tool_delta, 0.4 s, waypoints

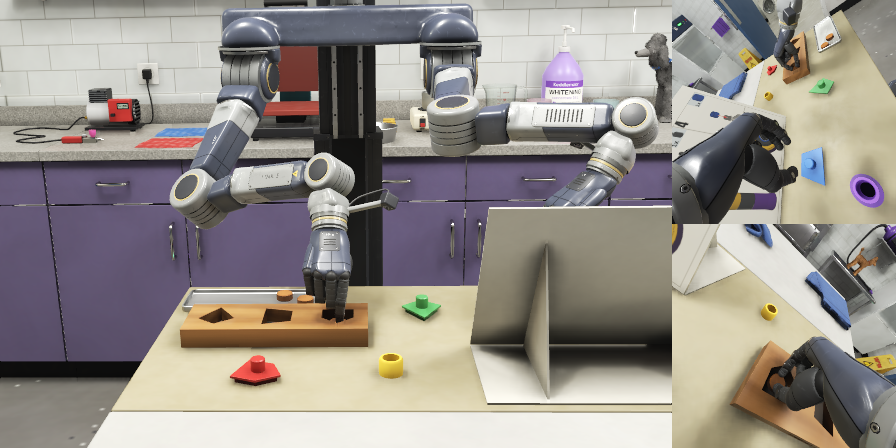R -5 487 1209, 0 100 0, -3 0 -100, 4, tips 15 33 124, 16 60 125, 6 45 63, -10 43 57, -22 41 51. L 367 397 1236, 0 100 0, 93 0 38, 33, tips 15 -23 124, 24 -71 125, 6 -71 125, -10 -40 66, -21 -39 60. Base. Camera 1324, -1 27 96, 100 2 0

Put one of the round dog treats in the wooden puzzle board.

R500500500500500500506t500495501i499505501m500499509r500497509l501498508 L500500500500500500501t500500500i500500500m500500500r500500501l500500500 B500500500
